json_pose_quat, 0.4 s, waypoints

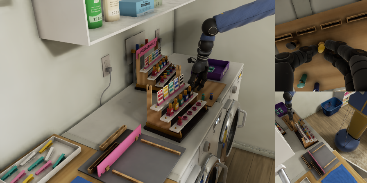R 884 -494 37, 15 0 -99, -29 -96 -5, 13, tips 0 -18 177, 15 17 178, -15 17 178. Camera 431 815 720, 48 -75 -46, -85 -53 -4
{"arm": {"position": [0.884, -0.494, 0.037], "rotation": [0.013, -0.986, 0.148, -0.077], "gripper": 0.013, "thumb": [0.000, -0.018, 0.177], "index": [0.015, 0.017, 0.178], "middle": [-0.015, 0.017, 0.178]}}

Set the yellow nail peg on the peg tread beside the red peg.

{"arm": {"position": [0.884, -0.494, 0.036], "gripper": 0.008, "index": [0.015, 0.018, 0.178], "middle": [-0.015, 0.009, 0.178]}}
